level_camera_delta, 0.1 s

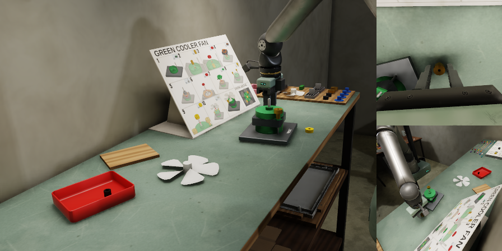R 251 374 1180, 0 100 0, 56 0 83, 33. Base. Camera 404, -2 33 95, 100 7 0

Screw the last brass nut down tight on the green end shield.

R500500500500500500467 B500500500
